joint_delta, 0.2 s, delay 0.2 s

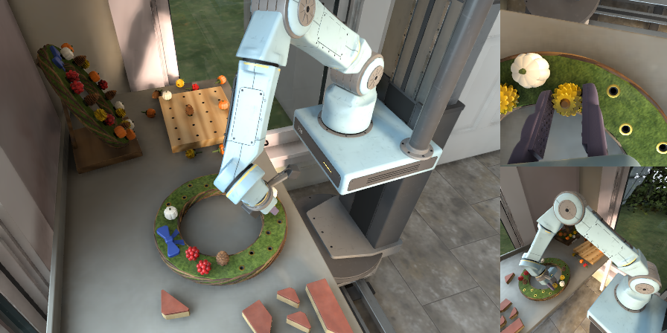R joints -23 47 15 103 -23 70 -2, 402 250 47, -47 -17 -87, -34 94 1, 29. Torso joints 509. Base. Camera 644 758 724, -25 -68 -69, -94 34 0

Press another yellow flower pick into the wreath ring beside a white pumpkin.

R496500499498498505503514 B500500500
